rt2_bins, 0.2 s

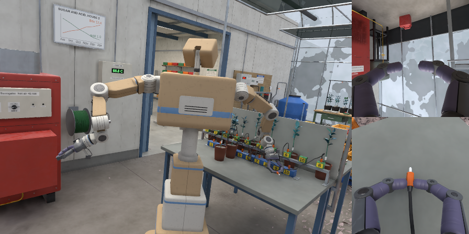R -1 -595 47, -70 -12 -70, -16 99 -1, 7, tips 0 -12 129, 0 11 131. L -275 680 170, -18 84 -51, -98 -21 0, 25, tips 0 21 130, 0 -20 131. Base. Camera -1376 177 625, 98 -6 -18, -4 -100 9

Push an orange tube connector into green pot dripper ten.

0 122 131 131 130 102 82 255 128 131 125 128 123 122 128 128 128 128 128 128 205 128 128 128 128 128 128 128 128 128
